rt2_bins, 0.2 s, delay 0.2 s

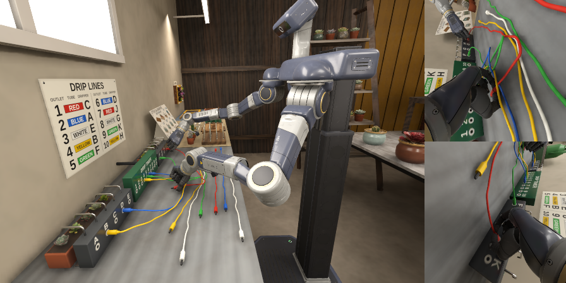R 677 -360 34, 67 -13 -74, 0 99 -17, 0, tips 19 35 106, 20 53 109, 7 45 62, -10 42 56, -22 42 51. L 555 71 1, 51 9 -86, -17 98 0, 0, tips 18 -35 105, 21 -57 108, 7 -44 68, -10 -40 60, -21 -40 54. Base. Camera 366 846 458, 3 -95 -30, -100 -2 -4

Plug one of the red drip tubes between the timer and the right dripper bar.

0 128 128 128 128 128 128 253 128 128 128 128 128 128 128 128 128 128 128 128 128 128 128 130 129 132 128 128 128 255 128 127 127 128 129 128 128 128 127 128 127 127 128 127 127 128 128 128
